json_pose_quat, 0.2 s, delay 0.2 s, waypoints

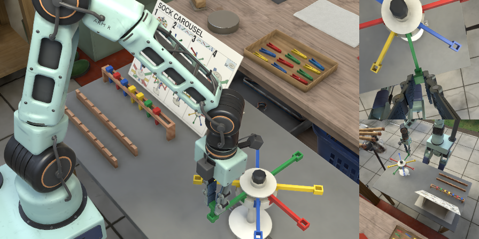R 328 -203 231, -1 0 -100, 7 -100 0, 20. Base. Camera -121 -688 1152, 41 57 -71, 82 -58 0
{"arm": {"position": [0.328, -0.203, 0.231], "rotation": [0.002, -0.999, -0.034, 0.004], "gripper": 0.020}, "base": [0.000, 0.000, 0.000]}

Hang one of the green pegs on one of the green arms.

{"arm": {"position": [0.327, -0.202, 0.202], "rotation": [0.001, -0.999, -0.034, 0.004], "gripper": 0.000}}
